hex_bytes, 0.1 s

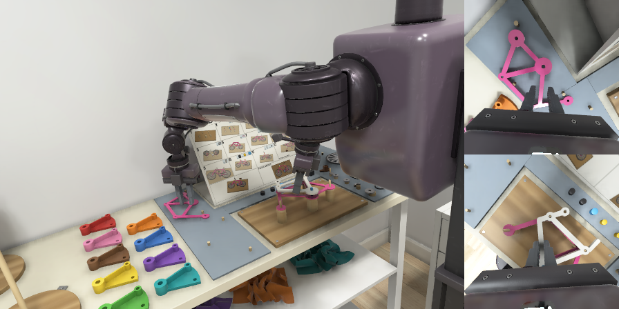R 130 493 899, -24 97 7, 27 0 96, 9. L -220 531 972, 0 100 0, 97 0 -23, 24. Base. Camera 1376, -5 37 93, 99 13 0

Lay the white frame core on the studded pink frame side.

7FA7FC817800800800FFA800800800800800800C88800800800
